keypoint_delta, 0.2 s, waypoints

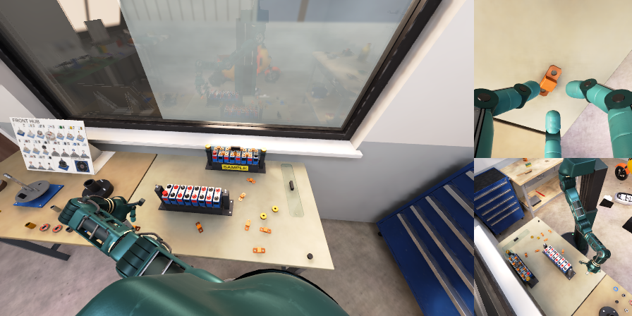R -455 676 259, -1 100 -8, -13 -8 -99, 35, tips 0 -26 153, 22 13 153, -23 13 152. Base. Head 34 46. Camera 1571, 0 72 70, 100 0 0

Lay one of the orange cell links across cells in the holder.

R501502500500501505499500496t500499500i500500500m500500500 B500500500
